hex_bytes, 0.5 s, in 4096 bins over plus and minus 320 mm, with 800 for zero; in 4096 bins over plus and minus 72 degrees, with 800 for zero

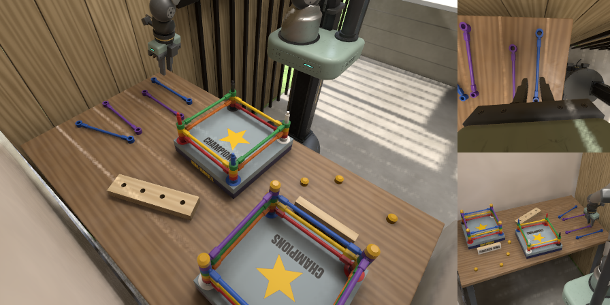R -239 544 902, -15 98 9, 58 1 82, 24. Base. Camera 654, -2 74 67, 100 2 0

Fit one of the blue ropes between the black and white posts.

8B684B9CF7C582A8A8C8C800800800
